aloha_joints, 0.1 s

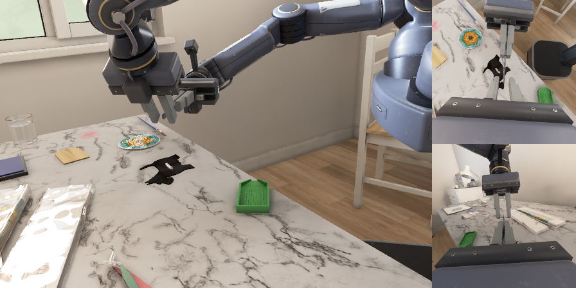R joints -5 96 47 46 33 40 63, 580 297 126, 1 100 -5, 100 -1 1, 2. L joints 20 53 -15 48 23 87 57, 579 369 127, 0 -54 -84, -100 0 0, 21. Torso joints 462. Camera 329 942 300, 25 -90 -35, -97 -24 -6
[0.348, 0.923, -0.264, 0.846, 0.405, 1.510, 0.994, 0.19, -0.095, 1.679, 0.826, 0.805, 0.569, 0.705, 1.095, 0.02, 0.462]

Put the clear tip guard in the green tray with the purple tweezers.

[0.348, 0.925, -0.263, 0.844, 0.405, 1.510, 0.994, 0.00, -0.095, 1.679, 0.826, 0.805, 0.569, 0.705, 1.095, 0.00, 0.462]
